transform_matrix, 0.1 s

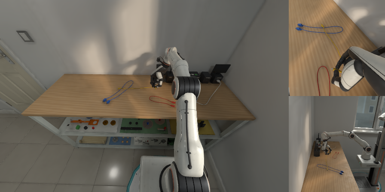R 674 77 58, -63 -2 -78, 61 60 -51, 0, tips 26 53 155, 26 79 157, 9 64 89, -14 61 79, -31 59 72. Base. Camera 24 159 614, 70 2 -71, 3 -100 0
matrix: -0.477 0.613 -0.630 0.674 0.799 0.601 -0.022 0.077 0.365 -0.514 -0.776 0.058; gripper: 0.000; thumb: 0.026 0.053 0.155; index: 0.026 0.079 0.157; middle: 0.009 0.064 0.089; ring: -0.014 0.061 0.079; little: -0.031 0.059 0.072
base: 0.000 0.000 0.000

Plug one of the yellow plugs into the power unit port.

matrix: -0.303 0.719 -0.626 0.682 0.918 0.397 0.012 0.038 0.257 -0.571 -0.780 0.058; thumb: 0.027 0.062 0.151; index: 0.027 0.070 0.152; ring: -0.015 0.061 0.079; little: -0.030 0.059 0.073
